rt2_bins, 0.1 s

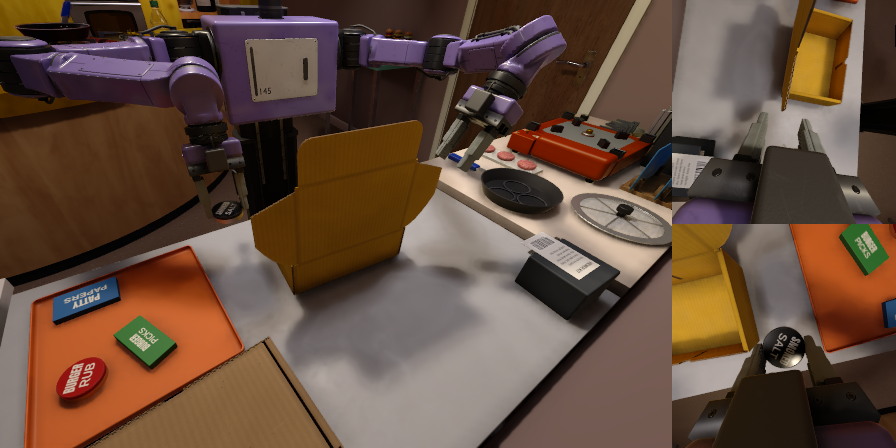R 467 -264 129, 26 0 -97, -1 -100 0, 56. L 633 140 223, -3 -51 -86, -100 0 3, 45. Base. Camera 981 -323 467, -68 40 -62, 49 87 4

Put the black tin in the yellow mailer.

0 135 145 128 128 128 128 115 128 128 128 128 128 128 134 128 128 128
